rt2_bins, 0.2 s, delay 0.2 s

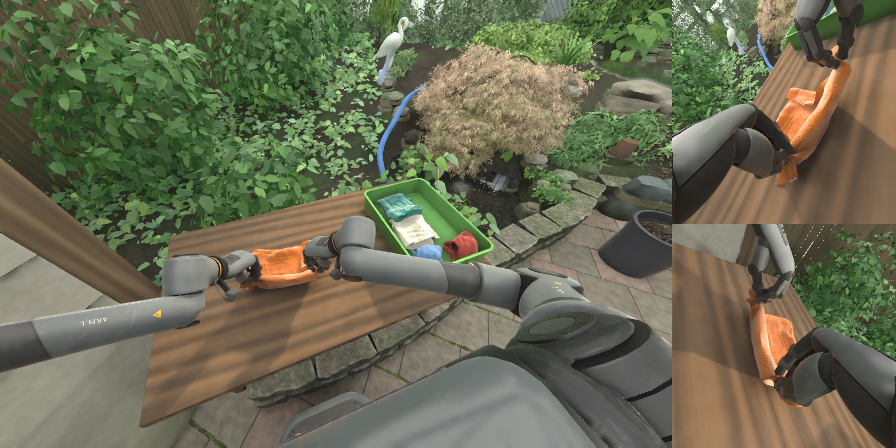R 473 -95 113, -1 1 -100, 76 65 0, 1, tips 18 42 122, 25 60 124, 6 59 124, -13 54 121. L 506 94 104, 0 0 -100, -77 64 0, 0, tips 16 -49 120, 24 -55 124, 6 -55 123, -13 -52 121. Base. Camera 125 -26 683, 64 -23 -73, -33 -94 0

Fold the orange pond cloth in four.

0 119 128 122 128 128 128 255 128 128 128 128 128 128 128 128 128 128 128 128 121 128 122 128 128 128 255 128 128 128 128 128 128 128 128 128 128 128 128 128 128 128
